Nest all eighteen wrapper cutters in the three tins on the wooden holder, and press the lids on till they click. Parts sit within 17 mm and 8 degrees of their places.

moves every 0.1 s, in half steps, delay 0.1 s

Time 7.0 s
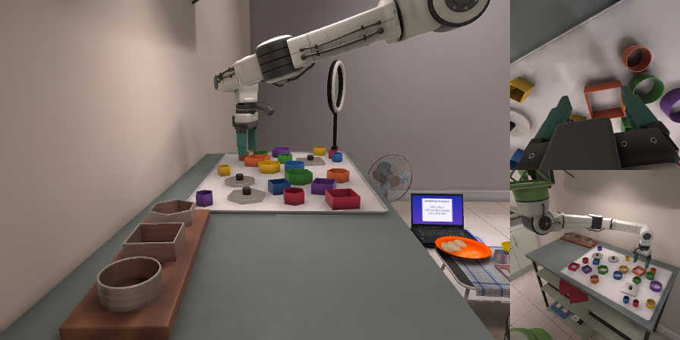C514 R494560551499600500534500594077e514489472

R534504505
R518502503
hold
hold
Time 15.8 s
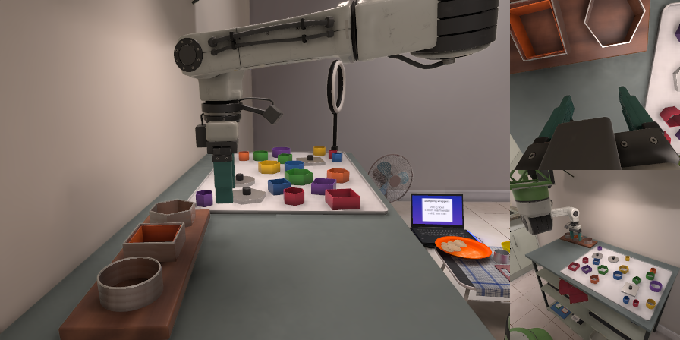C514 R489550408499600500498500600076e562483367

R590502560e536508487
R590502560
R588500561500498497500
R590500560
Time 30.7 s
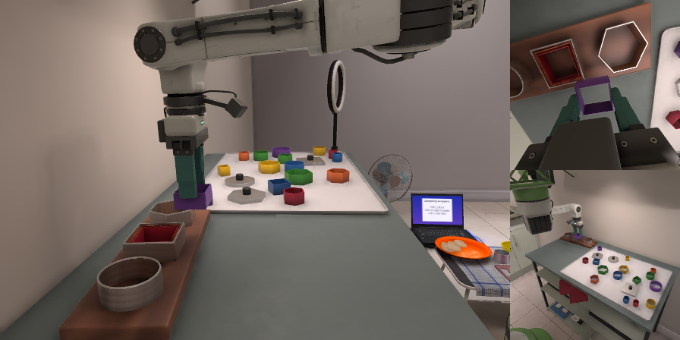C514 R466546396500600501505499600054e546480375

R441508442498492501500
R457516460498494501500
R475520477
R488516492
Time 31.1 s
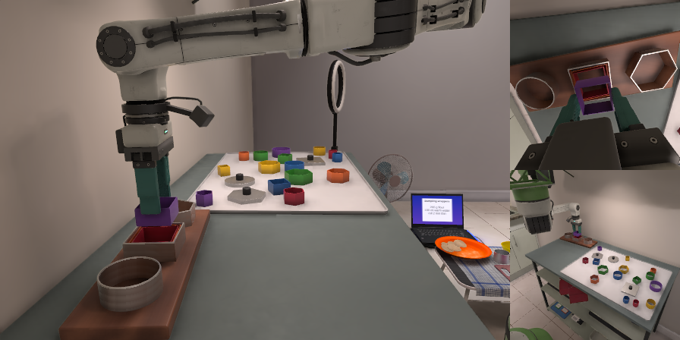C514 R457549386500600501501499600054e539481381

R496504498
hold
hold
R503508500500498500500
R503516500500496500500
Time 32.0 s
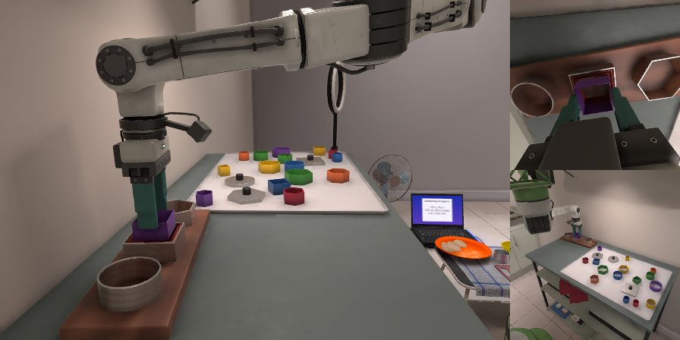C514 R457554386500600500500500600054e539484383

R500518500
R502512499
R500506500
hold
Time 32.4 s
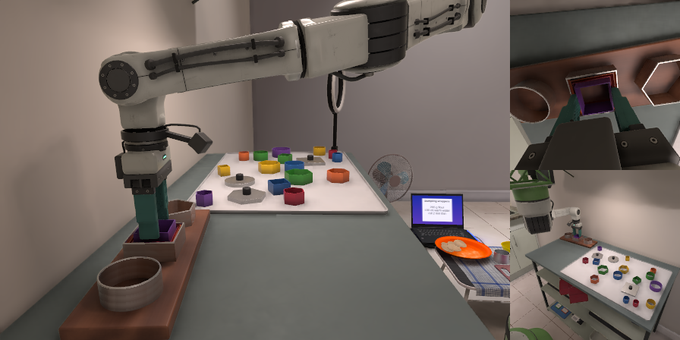C514 R457558386500600500500500600054e538486383

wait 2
R500500500500500500510
R502500499500500500506
hold
R500498500
hold
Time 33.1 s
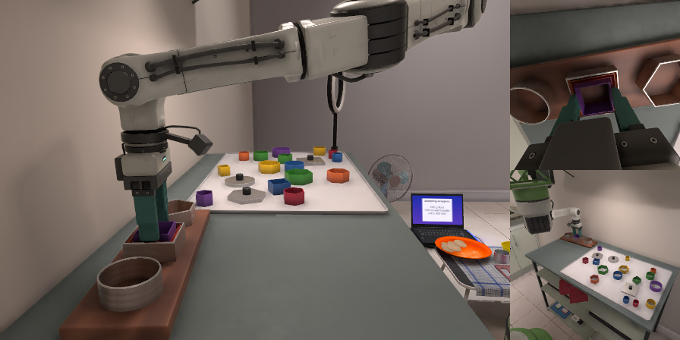C514 R457558386500600500500500600058e538486383

hold
R503486503
R507464508e507478486
R517454522500498500500e517472477
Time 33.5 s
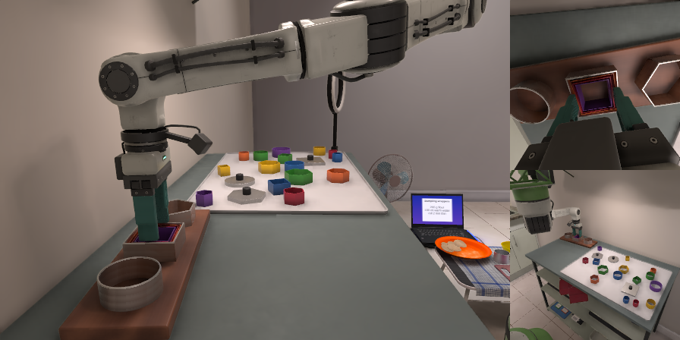C514 R457556387500600500500500600060e539484382

R532462546e524484473
R547478568500496500500e532494472
R557490580500494500500e531502475
R563498586502494499500e528508481
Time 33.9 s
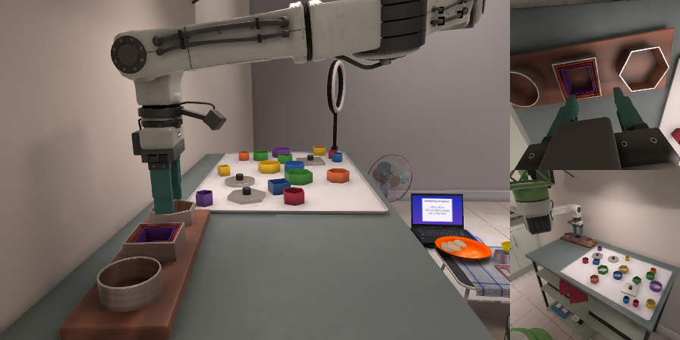C514 R465549397499600500497500600060e545481376

R562502589502494499500e521510487
R562500589502492499500
R562500589502492499500
R562502589502494499500
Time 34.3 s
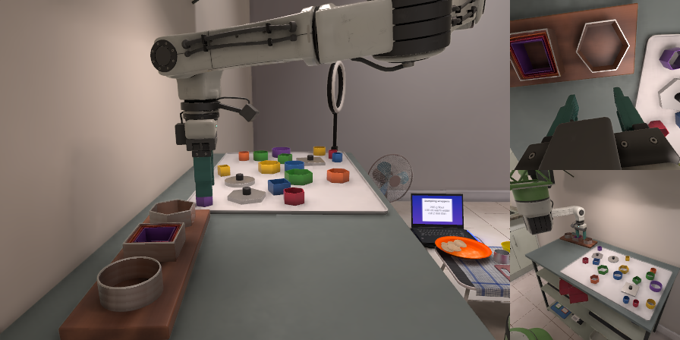C514 R478549416499600500492500600060e549484374

R561502588500494500500e498510504
R563500586499494498500e491506508
R563500586500494497500e486510512
R562502589502494499500e483516517
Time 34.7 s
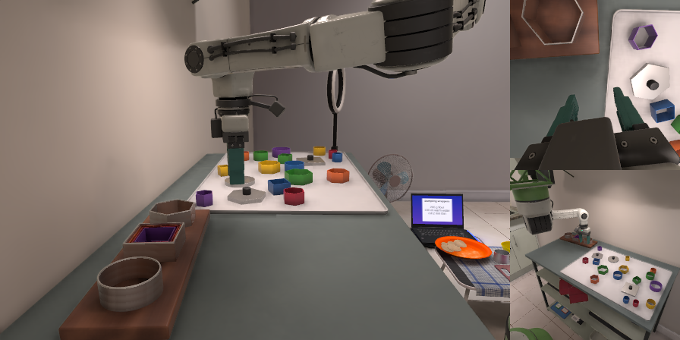C514 R491550434500600499488500599060e548486376

R561500590500494500500e477518523
R562500589500492500500e473518527
R561500588502492499500e468520533
R563500586502494499500e465522539
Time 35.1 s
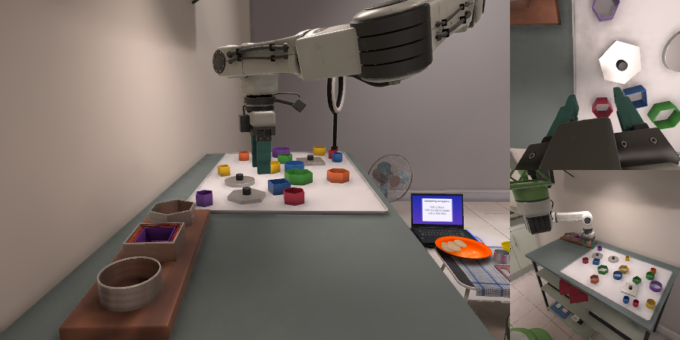C514 R504550453499600500482500598060e542490381

R563500586500494500500e462524544
R561502588500494500500e457526554
R561506588500494500500e456528562
R556518579502494499500e465532560
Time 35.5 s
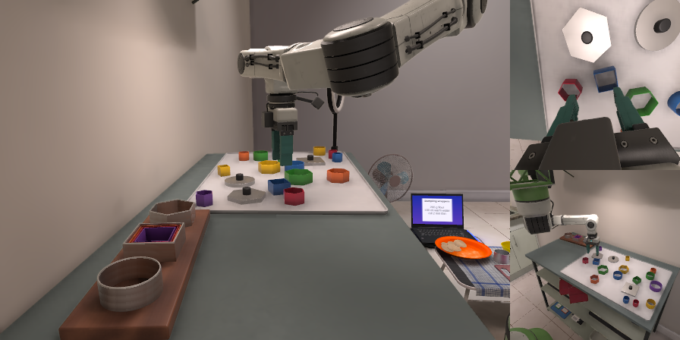C514 R517550472500600500478500598060e533496393

R544532562502494499500
R530542543500496500500
R515540524500498500500
R505528509500498500500
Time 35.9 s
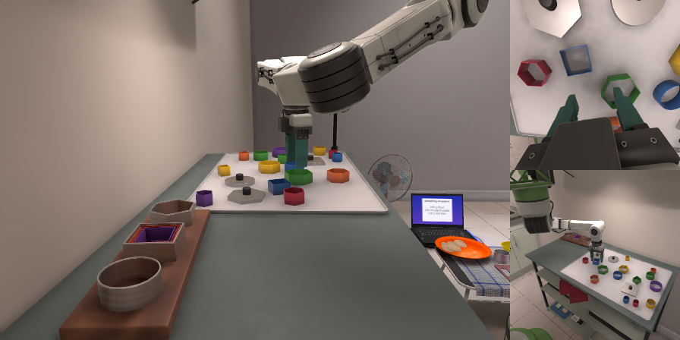C514 R526558484500600500474500597060e531502401

R501514502
hold
hold
hold
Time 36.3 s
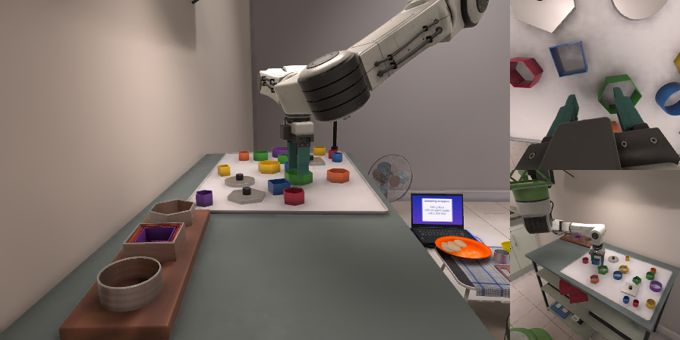C514 R526560484500600500474500596060e531504402

hold
hold
R499498498
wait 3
B503504500
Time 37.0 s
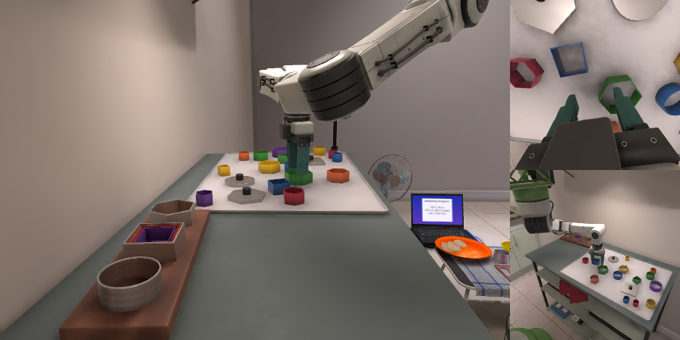C514 R526560484500600500474500596060e531503402

B509514500
B517526500
B522532500
B520530500
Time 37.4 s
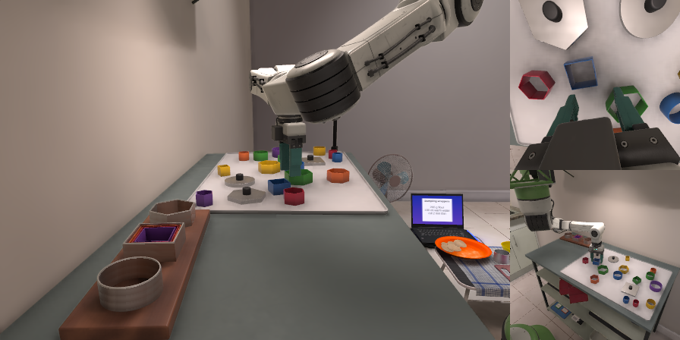C514 R517560476500600500474500596060e522503394

B513520499
hold
hold
R503498500
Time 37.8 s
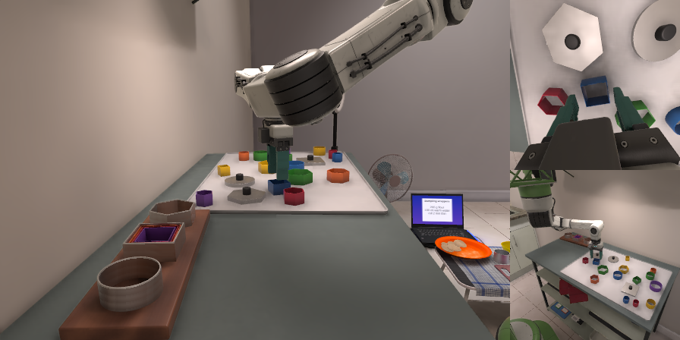C514 R512560473500600500474500596060e517503391

hold
hold
hold
R501514502
R501526502
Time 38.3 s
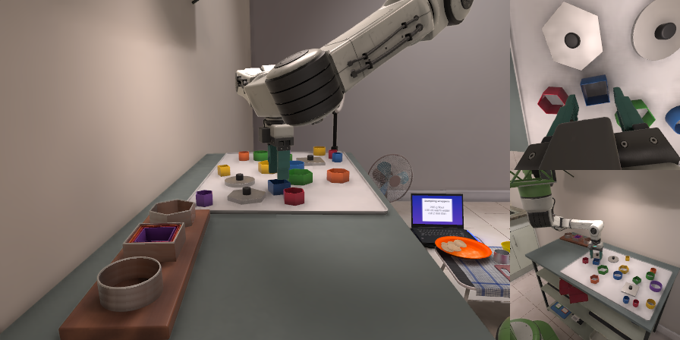C514 R512560473500600500474500596060e518504391

R501526502
R500518500
hold
R500502500
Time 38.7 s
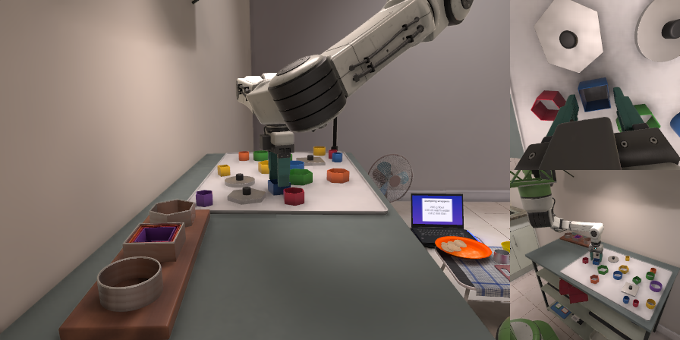C514 R513565473500600500474500596060e519506391

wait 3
R500498500500500500482
hold
hold
R500500500
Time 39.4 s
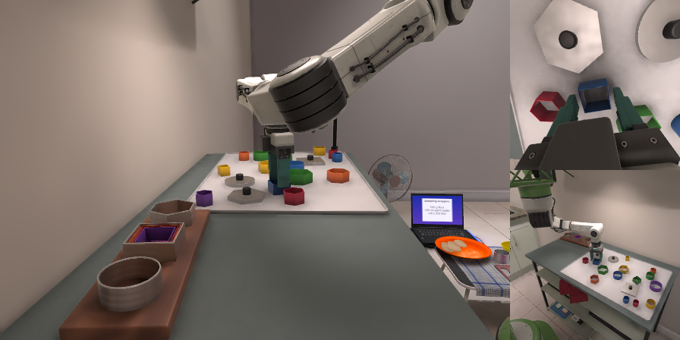C514 R513565473500600500474500596050e519506391

hold
hold
R500496500
R500476500500500500494
R499452498
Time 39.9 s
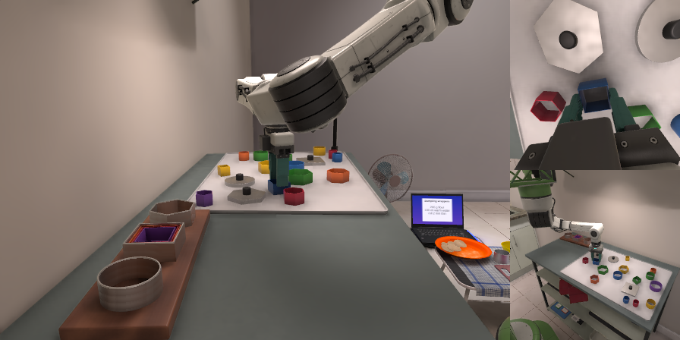C514 R512563473500600500474500596046e518505391

R496432493
R488424481500504500500e487454485
R472436456500506500500
R456456429500508500500
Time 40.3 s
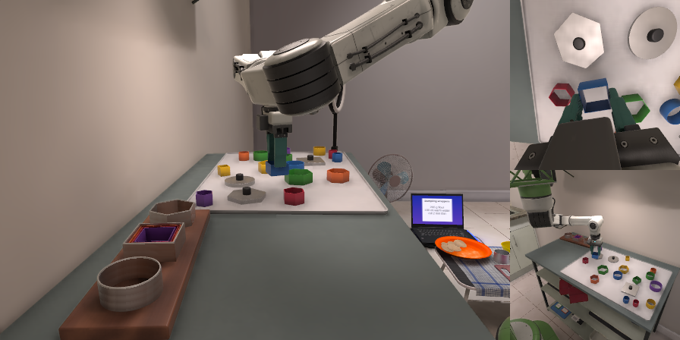C514 R509549469500600500476500597046e517497386

R446478414500506500500
R443492411500506500500
R442498410500508500500e546472443
R443500411500508500500e543470449
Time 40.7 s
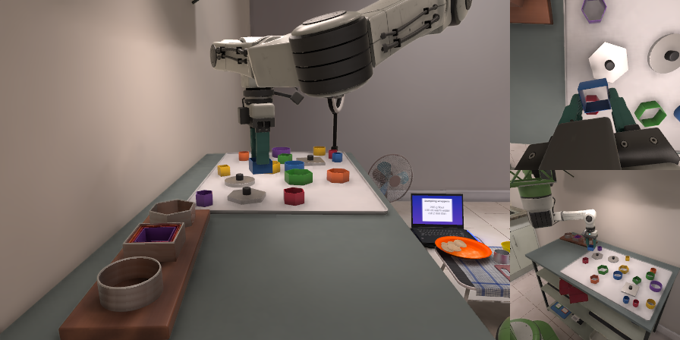C514 R497546450500600500481500598046e527491373

R445500410498508501500
R442500410498508501500
R442498410500508500500
R443498411500508500500
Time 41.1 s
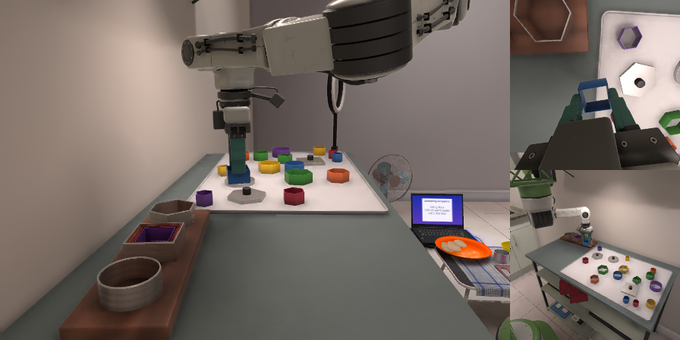C514 R485546431500600500487500599046e535487365

R443498411498508501500e520478480
R442500410498508501500e515480484
R442500410500508500500e509482489
R443500411500506500500
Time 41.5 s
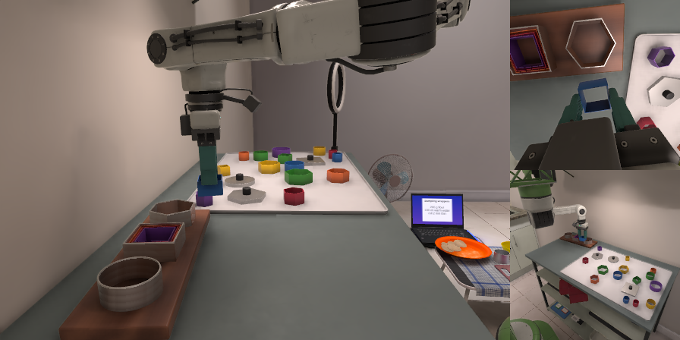C514 R473546412500600500493500600046e538483361

R443498411498506501500
R445500413498508501500
R448504420498508501500
R456508432498506501500e485494508
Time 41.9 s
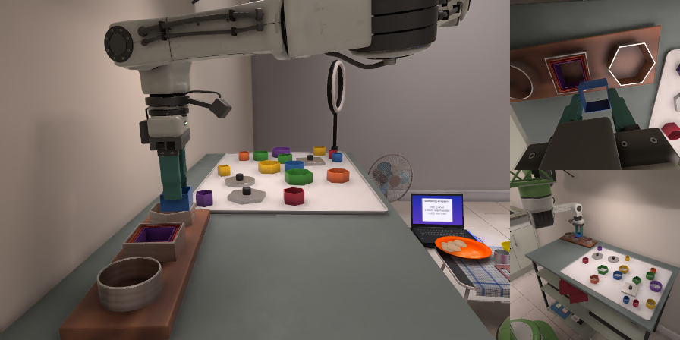C514 R461546393500600500498500600046e537482361

R469514453498504501500e490498506
R482518471e494504505
R492514488500502500500
hold
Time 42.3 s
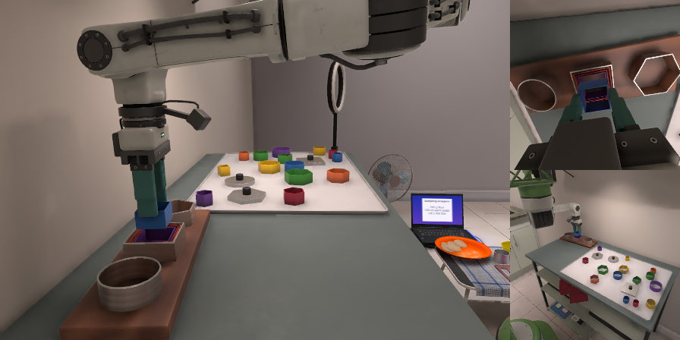C514 R456550386500600500501500600046e535482363

hold
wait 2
R502508499
R502518499
R500522500500498500500
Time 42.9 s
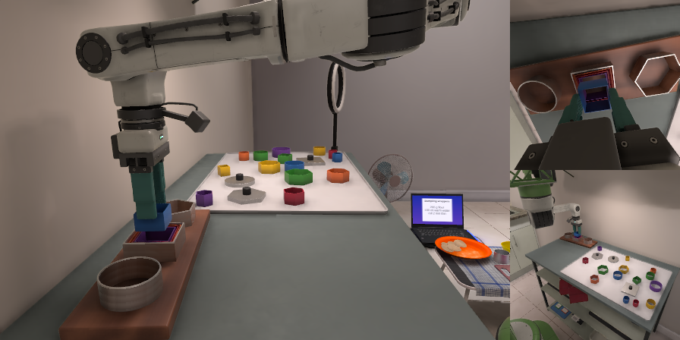C514 R457551386500600500501500600046e535483363

R501520502
R501522502
R500522500
R500518500
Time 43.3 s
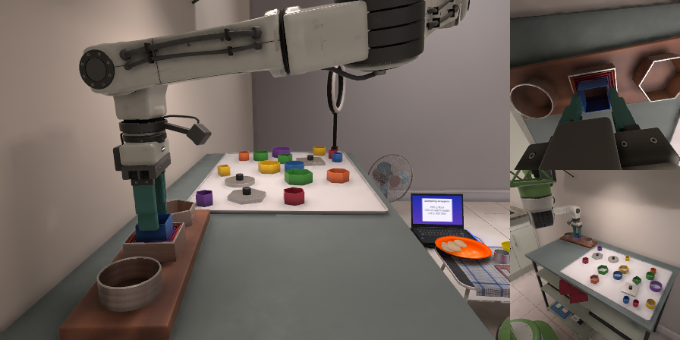C514 R457556386500600500500500600046e535486364

R500512500
R500506500
hold
hold
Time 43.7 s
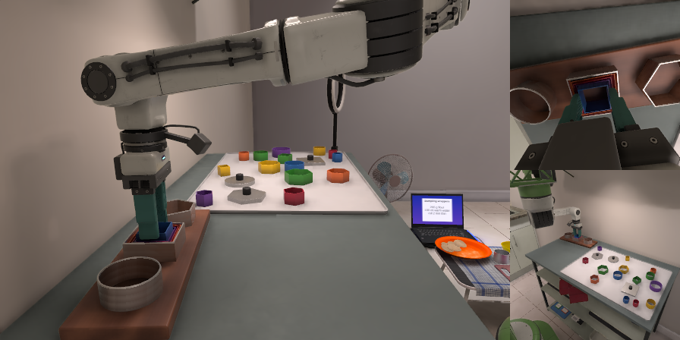C514 R456558386500600500500500600046e535487364

hold
hold
R500500500500500500510
R500500500500500500506
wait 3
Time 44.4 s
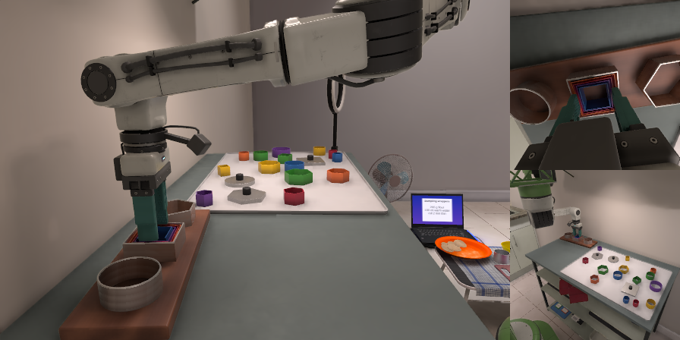C514 R456558386500600500500500600055e535487364

hold
R503486503
R505464509
R511454528500502500500e501474492
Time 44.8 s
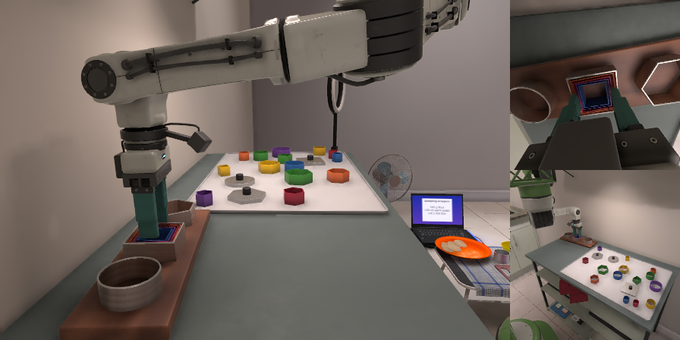C514 R457555387500600500500500600052e536486364

R522462555500504500500e503478492
R530476580500504500500e499492498
R538490595500506500500e495502504
R540498600500508500500e489508509
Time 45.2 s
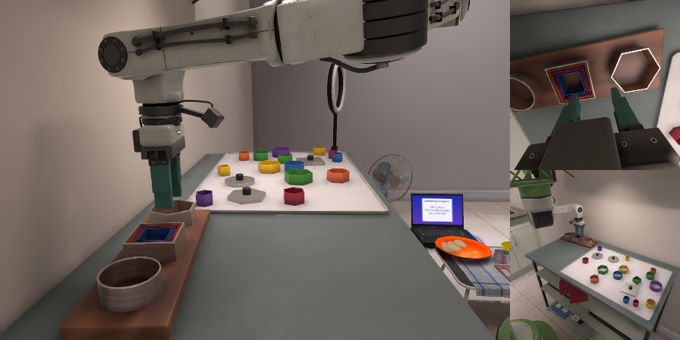C514 R463549402500600500503500600052e535483363

R542500602502508499500e485510513
R540500603502508499500e477512520
R540500603500508500500e473510524
R540502603500508500500e467510529
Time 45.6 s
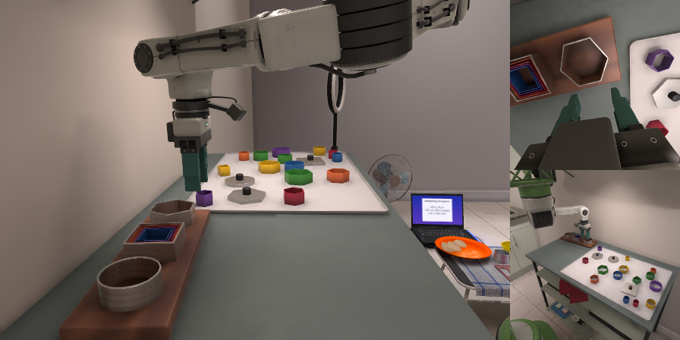C514 R471549424499600500509500600052e531485367

R540500603502508499500e462508533
R539500602502508499500e459510538
R540500600500508500500e457512545
R542500602500508500500e456512550
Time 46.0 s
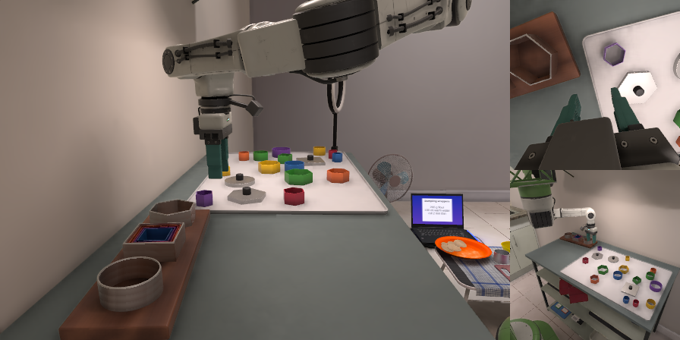C514 R480550445500600500515500599052e523487375

R540500603500508500500e452512558
R539500602500508500500e452512564
R540500603502508499500e453512571
R542500602502508499500e456512574
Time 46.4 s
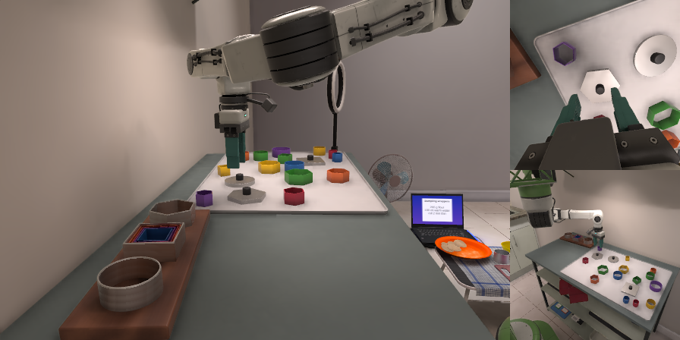C514 R489550467500600500521500598052e512490388

R542500602500508500500e457512581
R539500602500508500500e459510587
R539500602500508500500e463508591
R540498603500508500500e467508596
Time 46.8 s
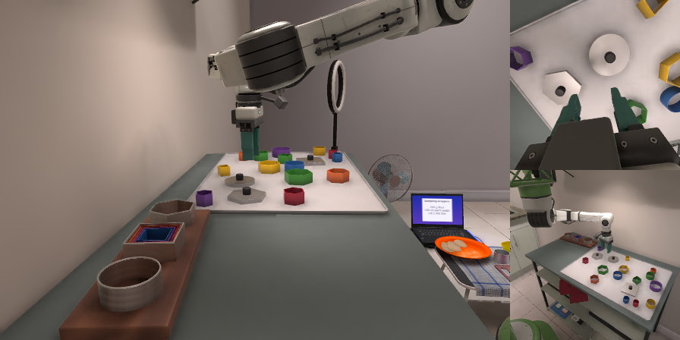C514 R497550489500600499527501596052e503492407

R540500603501508502500e472506599
R540500600501508502500e479506601
R540500600500508500500e485506601
R540500603502508499500e490502604
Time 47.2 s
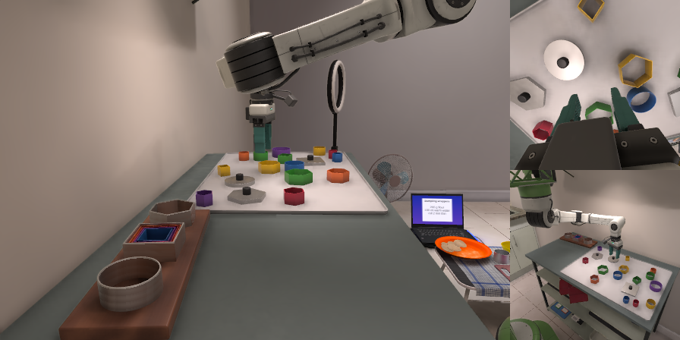C514 R506550511500600499532501595052e499493429

R540500603502508499500e496498605
R539500602501508502500e503498606
R540500600501508502500e510500606
R542502602500508500500e516496606
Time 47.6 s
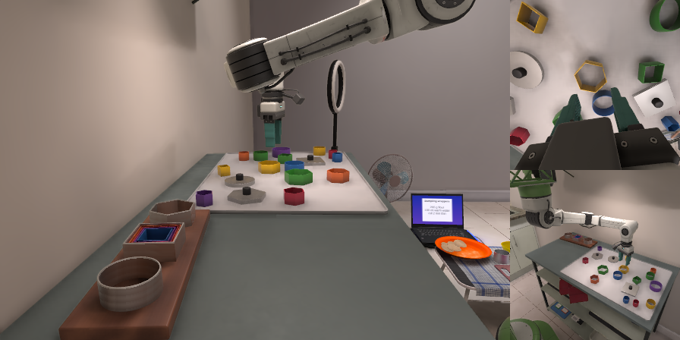C514 R514550533500600500538500593052e499493452

R542504602500508500500e522494603
R535514592501506502500e527500591
R528532574503506500500e528510571
R520544549502506499500
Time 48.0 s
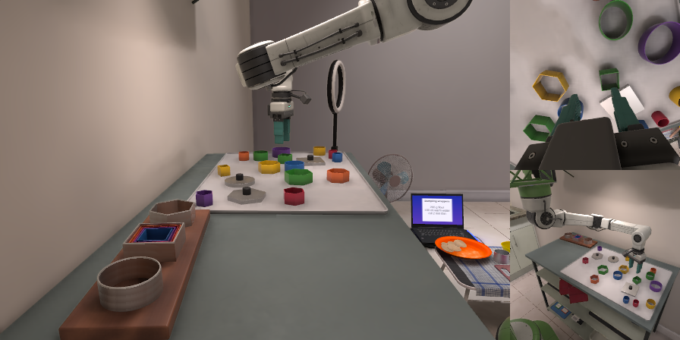C514 R522554552500600500542500591052e505493472

R510542526
R502530509501502502500
R501514502
hold
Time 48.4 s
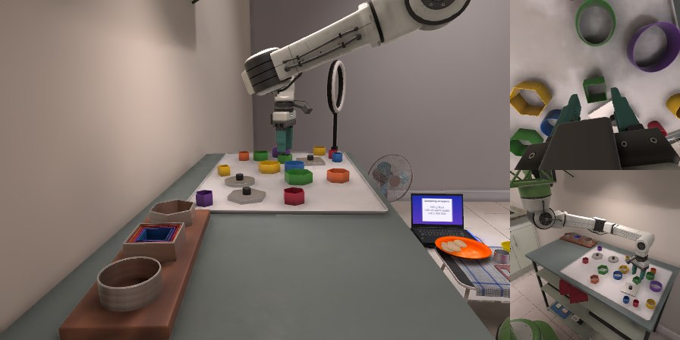C514 R523560556500600500544500590052e507496475

hold
hold
R500512500
R500524500
R500526500
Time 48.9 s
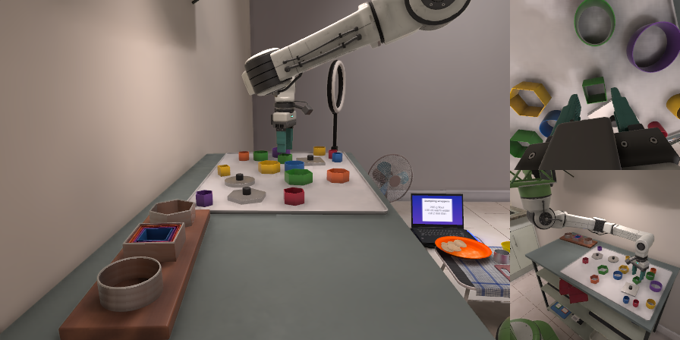C514 R523562556500600500544500590052e508497475

R500518500
hold
R500502500
hold
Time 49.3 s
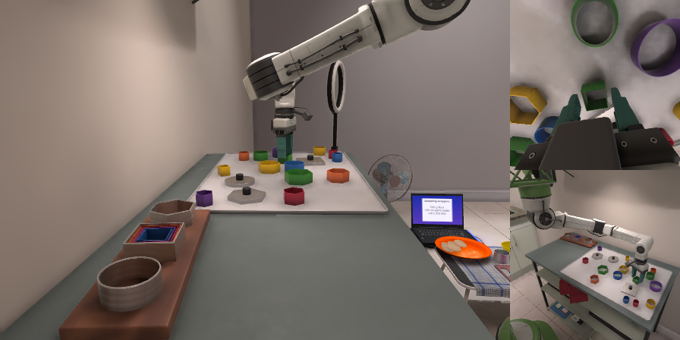C514 R523565556500600500544500590052e508498475

hold
R500498500500500500482
hold
hold
R500500500
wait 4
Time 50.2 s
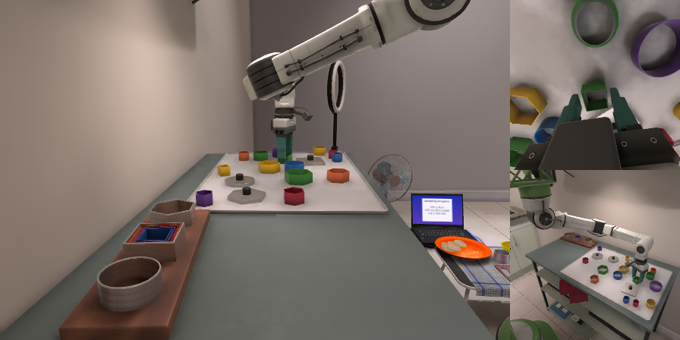C514 R523565556500600500544500590041e508498475

hold
hold
R500486500500500500494
R500460500
